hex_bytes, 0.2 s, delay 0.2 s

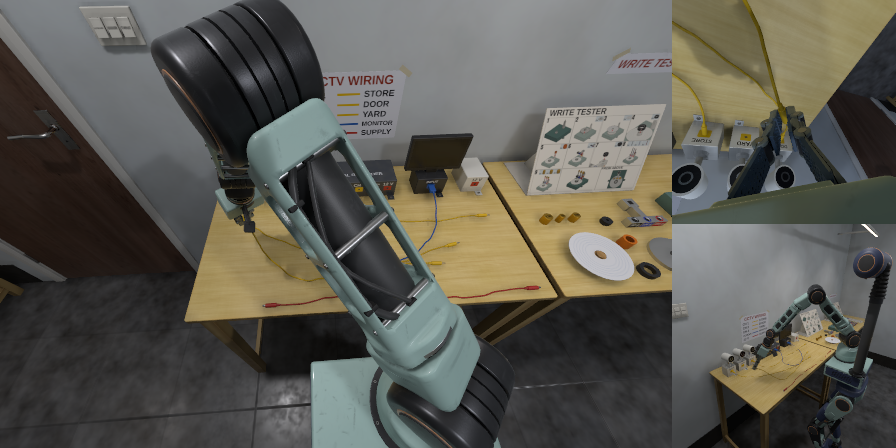R -267 608 502, -27 91 33, -79 -1 -61, 11. Base. Camera 739, 0 78 62, 100 0 0

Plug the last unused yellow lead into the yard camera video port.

6DE6D19CF9097FBA42FFF800800800
